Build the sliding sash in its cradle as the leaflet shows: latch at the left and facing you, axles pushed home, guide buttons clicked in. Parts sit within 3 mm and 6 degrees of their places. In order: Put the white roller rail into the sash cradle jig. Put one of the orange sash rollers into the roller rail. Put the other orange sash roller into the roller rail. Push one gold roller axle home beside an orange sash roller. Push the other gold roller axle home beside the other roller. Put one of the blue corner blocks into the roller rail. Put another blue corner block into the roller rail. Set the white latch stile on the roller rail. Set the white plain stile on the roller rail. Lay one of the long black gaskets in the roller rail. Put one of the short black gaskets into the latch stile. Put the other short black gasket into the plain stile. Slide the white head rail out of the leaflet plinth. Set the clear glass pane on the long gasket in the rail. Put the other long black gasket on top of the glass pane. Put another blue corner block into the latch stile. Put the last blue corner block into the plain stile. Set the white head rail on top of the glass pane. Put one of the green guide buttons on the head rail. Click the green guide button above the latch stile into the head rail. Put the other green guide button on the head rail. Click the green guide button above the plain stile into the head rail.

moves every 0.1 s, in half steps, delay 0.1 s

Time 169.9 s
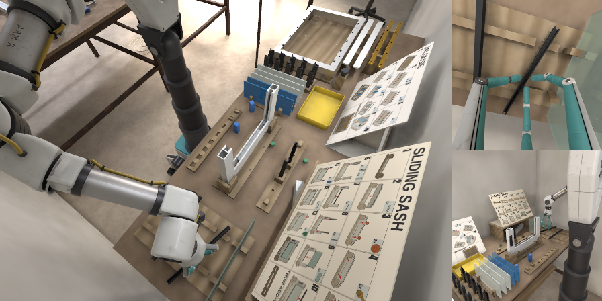C559 R465689268500600500564500423027t500479699i517510699m483509699e398564305

Rt500501500i498499500m502499500
R498498504t500498501i502501501m496502501
hold
Rt500501501i499500501m501499501
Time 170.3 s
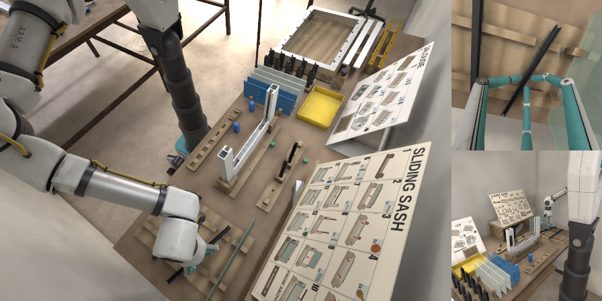C559 R465689268500600500564500423027t500479699i517510699m483509699e398564305

Rt500505500i497498500m504498500
R498498502t500505500i496498500
Rt500506500i496498500m504498500
Rt500505500i496498500m504498500
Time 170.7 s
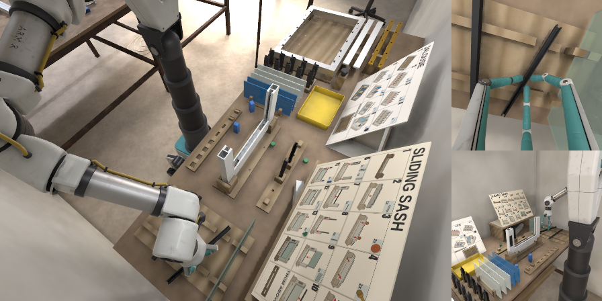C559 R465690268500600500564500423019t500484700i514508699m487508699e398564305

Rt500500499i496497500m504498500
Rt500499499i496497500m499500500
Rt500502499i499499499m501499499
Rt500508499i495497498m506496498
Rt500509498i494496497m508495497
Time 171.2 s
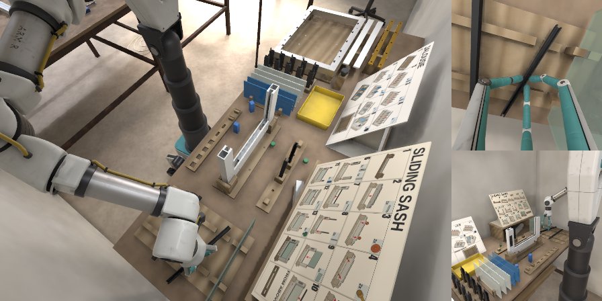C559 R465690267500600500564500423015t500484700i511507700m489507699e398564305

hold
Ri494495498
Rm505495498
hold
hold
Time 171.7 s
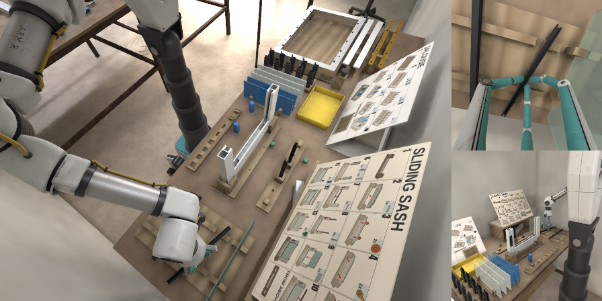C559 R465690267500600500564500423012t500486700i509507699m491507699e398564305

R500472504
R500444504
R500412502
R498392502
R500380502i495494498
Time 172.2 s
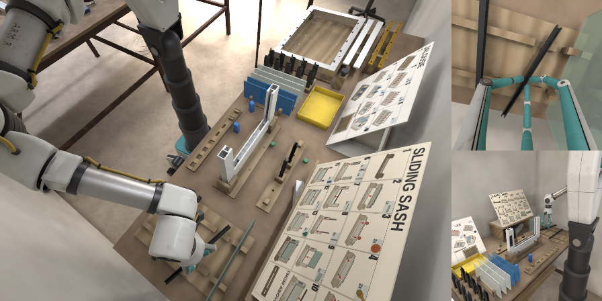C559 R465680267500600500564499423012t500486700i509507699m491507699e393559305

R500376506
R501374510
R503372514
R507374524
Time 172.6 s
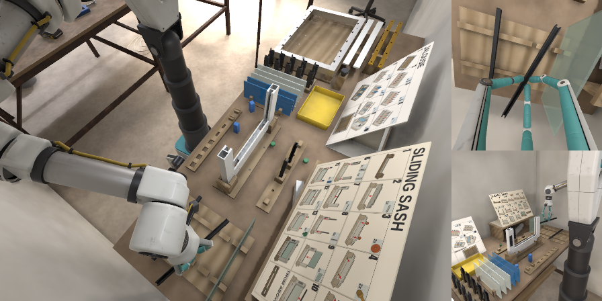C559 R465659268500600499564499423012t500486700i509507699m491507699e386553306

R512378537502498502500
R519386555
R524394569502496502500
R531408586502494500500
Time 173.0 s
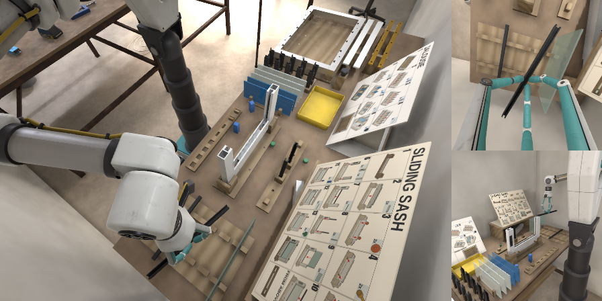C559 R468639274500600500565500424012t500486700i509507699m491507699e383549307

R536424600500492500500m504494498e502482496
R540444614500492500500e512486495
R543460622500492502500e522494493
R545476628502492502500
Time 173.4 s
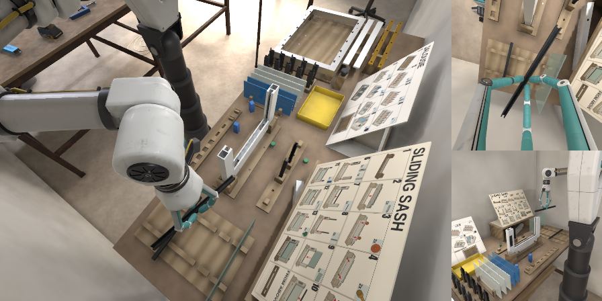C559 R473628289500600499568499427012t500486700i509507699m490506699e383546307

R545486630502492500500
R545494632502492500500
R545496632502492500500
R547498632502492500500
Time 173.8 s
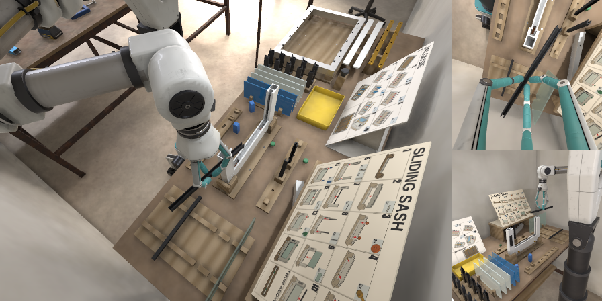C559 R482625313500600500572500430012t500486700i509507699m490506699e393548304

R547498632502492500500
R547498630500492500500e582514489
R545500630500492500500e586512491
R545510628500492500500
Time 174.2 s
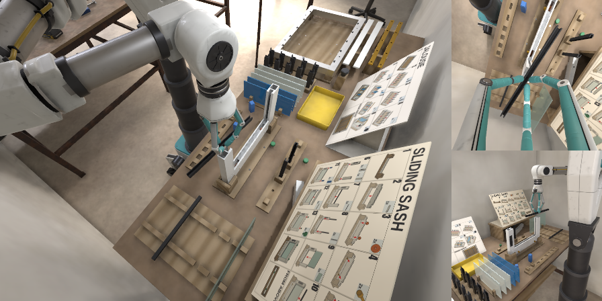C559 R489625333500600500575500433012t500486700i509507699m490506699e404551303

R543522622502492500500
R538544612502492500500t500508498i496494498m504496499
R534562598502494498500
R526582579500494498500
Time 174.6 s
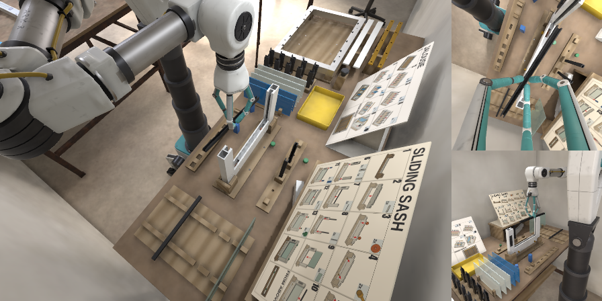C559 R497628353499600500578500437012t500486700i509506699m490506699e422555303

R519596559e541554516
R512604539
R505608524
R503608512
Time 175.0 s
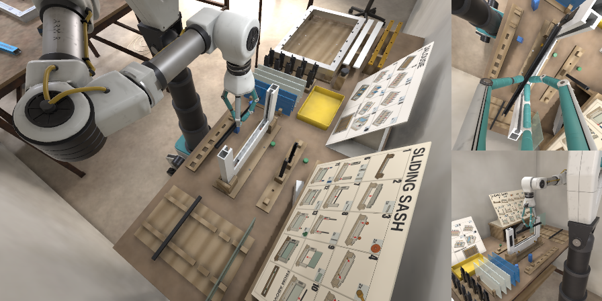C559 R501647365500600500579500439012t500486700i509506699m490507700e433567307

R500604506
R498590504
R498570504
R498542502
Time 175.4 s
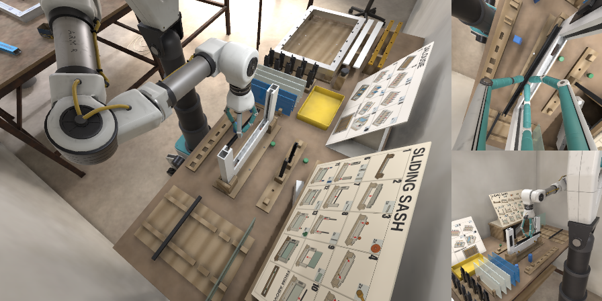C559 R502664366500600500579500439012t500486700i509506699m490507700e433576309

R498518502500498500500
hold
hold
hold
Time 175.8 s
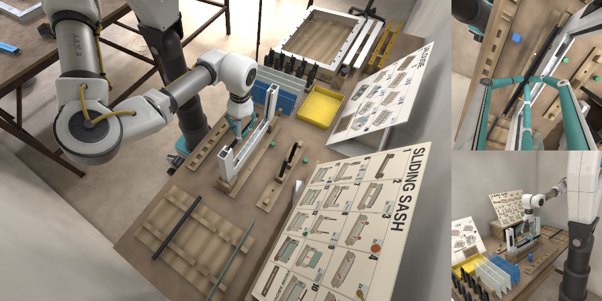C559 R501668366500600500580500440012t500486700i509506699m490507700e432577310

hold
Rm503495498
hold
hold
R506500500498502500500t500507498i495496498m506496498
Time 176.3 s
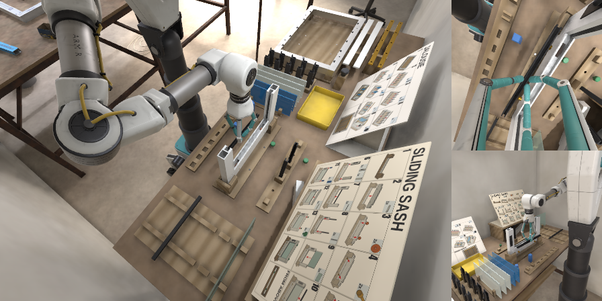C559 R501668366500600500580500440012t500486700i509506699m490506699e432577310

R514502495
R520502491e512492499
R521500489
R519498489
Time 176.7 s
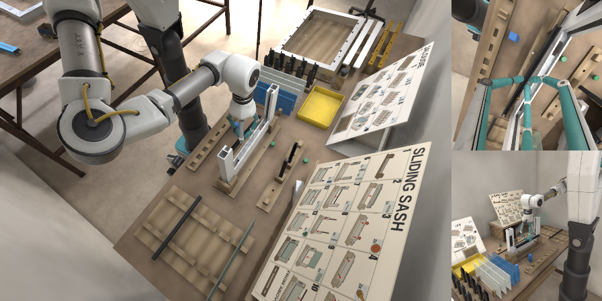C559 R504669364500600499579500439012t500486700i509507699m491507699e434577310

R516498493
R512498497
R508498502
R510498501498498500500
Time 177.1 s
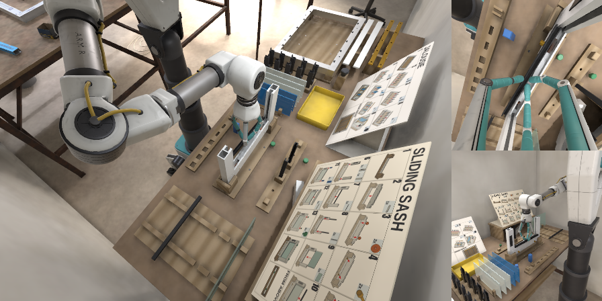C559 R507669363500600499579500439012t500486700i509507699m491507699e436576310

R512498497498496500500
R516498493500494500500
R516498491500494500500
R514498491500494500500
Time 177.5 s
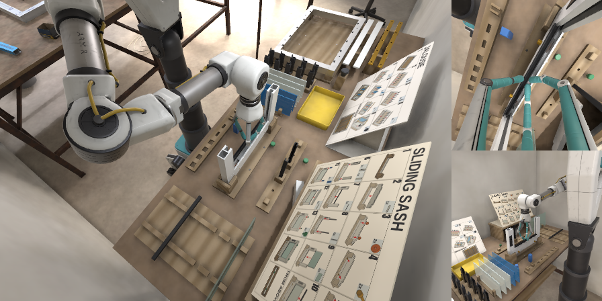C559 R509669361499600499581500441012t500486700i509507699m492507699e437576310

R512498493m504494498
R508498496
R504498498500498500500
hold
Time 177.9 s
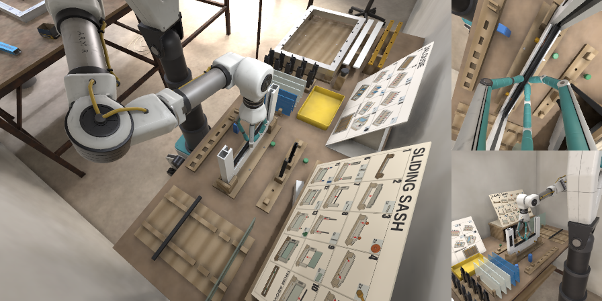C559 R511669360499600499582500443011t500486700i509507699m491507699e438575310

hold
hold
R496498502500500498500
R494498500502500498500
R494500500
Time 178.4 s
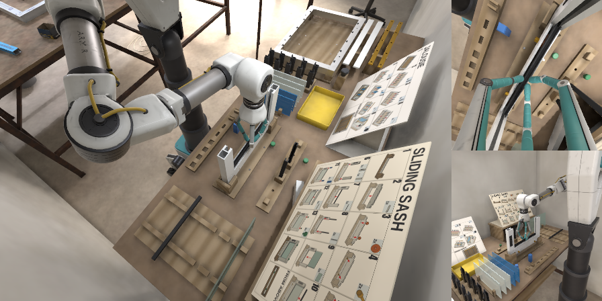C559 R511669360500600499582500443011t500486700i509507699m491507699e438575310

R498502500
R500504502
R500504502
hold
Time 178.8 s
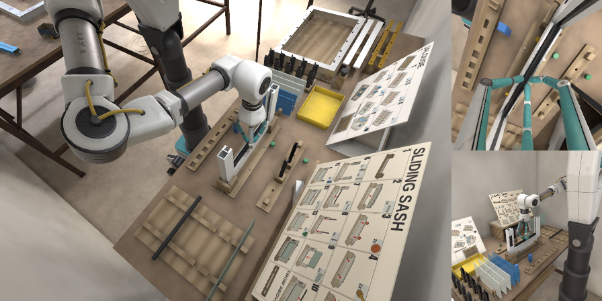C559 R510670360500600500582500443011t500486700i509507699m491507699e437576310

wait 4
Rt500503499i498497499m502497499
Rt500499500i499500500m500500501
Ri501501500m499500500
Rt500499500i502501500m498501500
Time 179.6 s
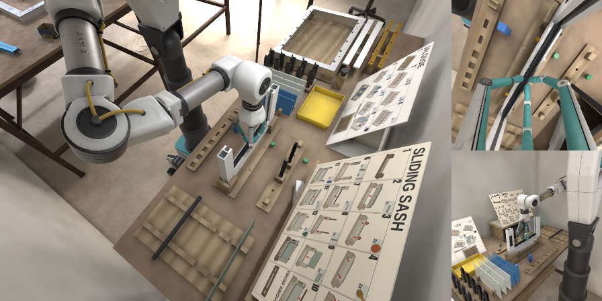C559 R510670360500600500582500443013t500484700i509507700m491507700e436576310

Rt500498500i503501500m498501499
Rt500497500i503501500m497501500
Rt500496500i506502500m494502500
Rt500498500
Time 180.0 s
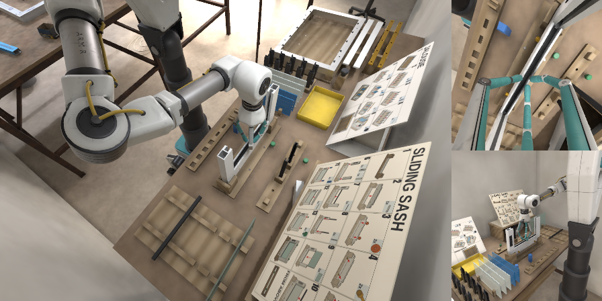C559 R510670360500600500582500443021t500481700i513509699m487509699e436576310

hold
hold
Rm499500500
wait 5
R498476504
R502452502
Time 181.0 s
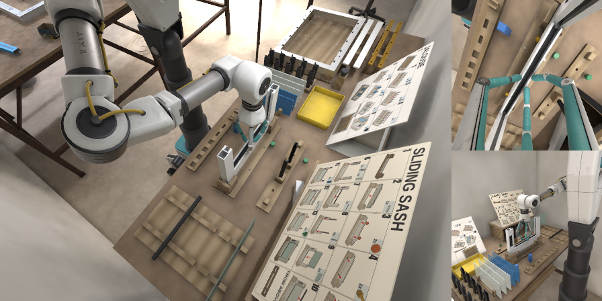C559 R510670360500600500582500443026t500480700i516510700m483510700e436576310

R518428495
R539418488
R571422476e544458500
R596430469e560460507
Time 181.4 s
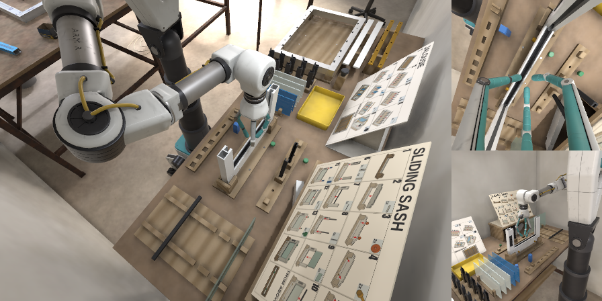C559 R513660359501600500582500443026t500480700i516510699m483510700e438572309

R612438464500498500500e573462514
R616440461
R614446460498498500500
R606456462
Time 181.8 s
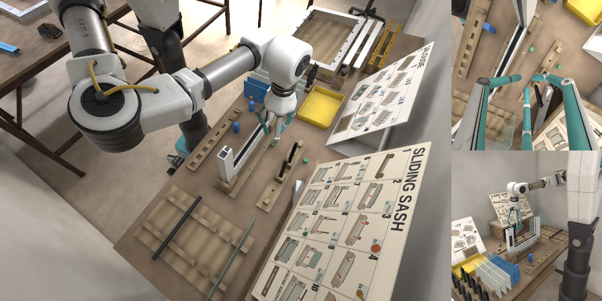C559 R531649352500600500583500444026t500480700i516510699m483510700e449565311

R577486474
R545514485
R518522495
hold
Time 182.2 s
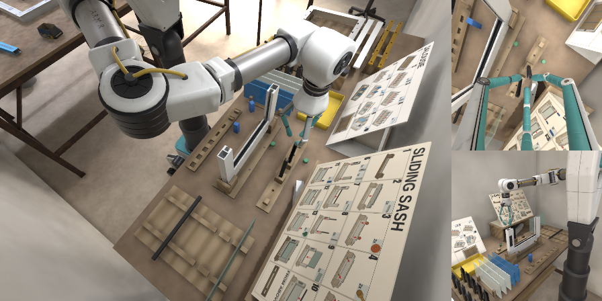C559 R545646347500600500583500444026t500480700i516510699m483510700e460563315

hold
hold
hold
hold
hold
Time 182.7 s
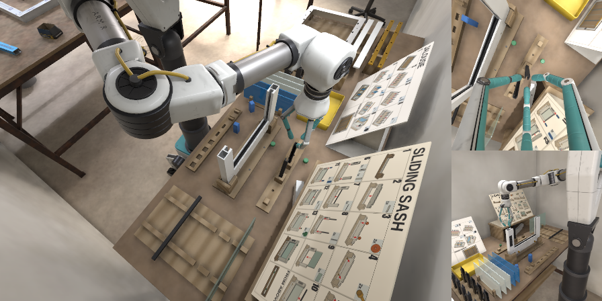C559 R546648346500600500583500444026t500480700i516510699m483510700e460564316

R498512506
R498526508502498500500
R498538506
R500536504
R498526504
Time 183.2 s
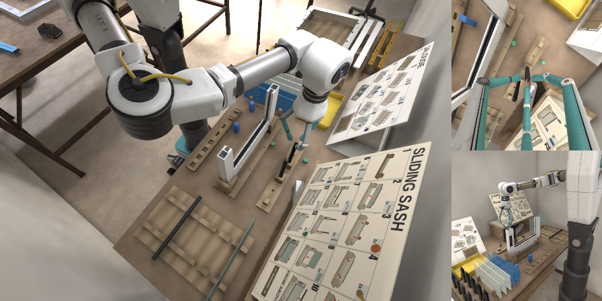C559 R546652347500600501583500445026t500480700i516510699m483510700e460567317

hold
hold
hold
R500498500t500504500i498498500m502498500
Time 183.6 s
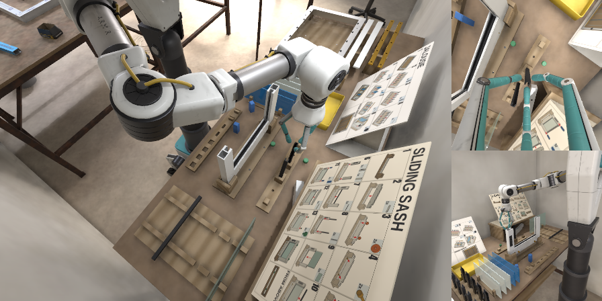C559 R546655347500600501584500445026t500480700i516510699m483510700e460568317

Rt500506500i496497500m504497500
Rt500506500m504497500
R500496502t500506500i496497500m505498500
Rt500506500i496498500m505498500
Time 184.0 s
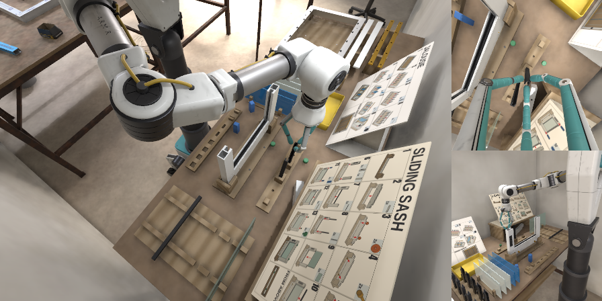C559 R546655346500600501584500445016t500486700i513507699m487507700e460568317

Ri496498500m504498500
Rt500502499i497499499m502499499
Rt500506498i492496497m507496497
hold
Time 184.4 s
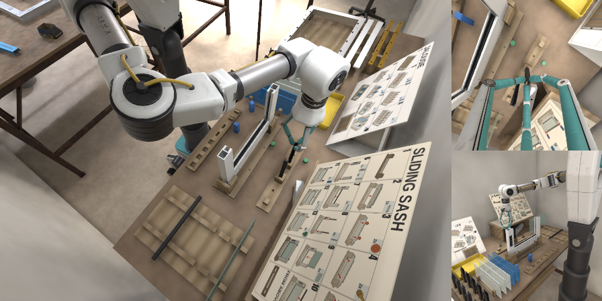C559 R546655346500600501584500445011t500490700i511506700m489506700e460568317

R498494504t500506498i492495497m508496497
R498476504m508496497
R498456502e500474492
R500438502t500502499i493496498m505499499
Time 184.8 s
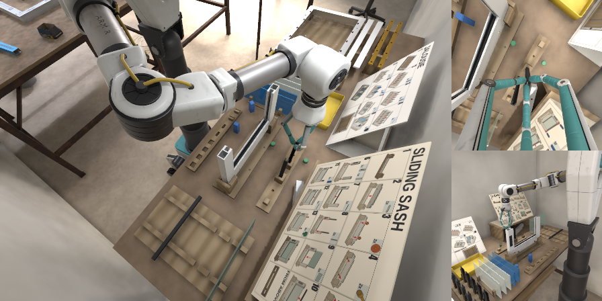C559 R546653346500600501583500445007t500493699i511506700m491504699e460568317

R500428504m504500499
R500414504m505501499
R498400506t500503499i493496497
R495386512498502500500
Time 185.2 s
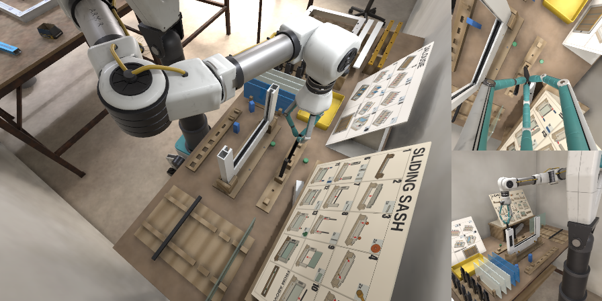C559 R547638346501600501584500445008t500492699i511506700m491505699e460560315

R491382525494502500500e504444494
R484382545490500499500e510440497
R480390565486500499500
R471406588482500499500
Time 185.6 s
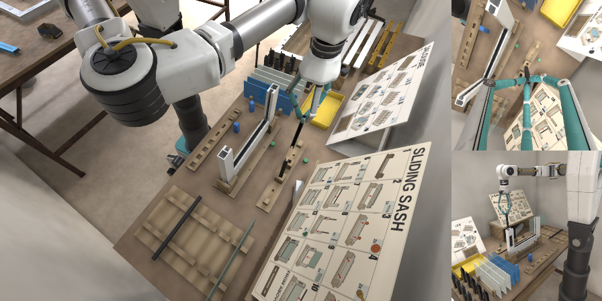C559 R545621351502600497583497445008t500492699i511506700m491505699e461553314

R466420604478500497500
R461434618476500497500e552442531
R459444626476500495500e558420541
R457448629474500495500i492495497m506500499e565396554
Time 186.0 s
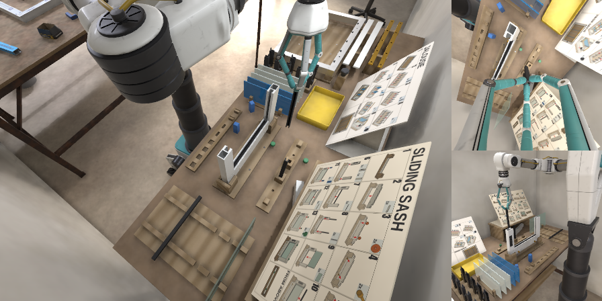C559 R539607367504599484583488445008t500492699i511506700m491505699e467544317

R455452629474500497500t500502500m505501499e570384572
R455452627474500497500m505500499e571374592
R457452627474500497500i492496497e568368612
R457458627474500495500e565382625
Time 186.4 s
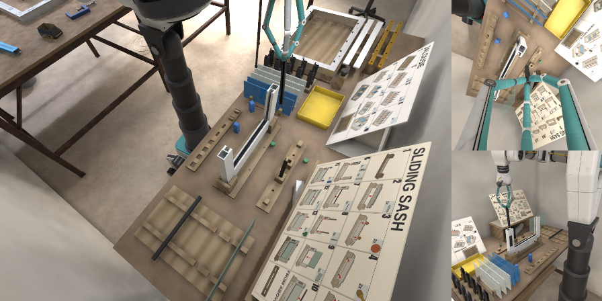C559 R532599388506595468583477448008t500492700i511506700m491505699e480525330

R459468620476500495500e554388635
R469502588482500497500e542434606
R481528551e528476565
R491534521
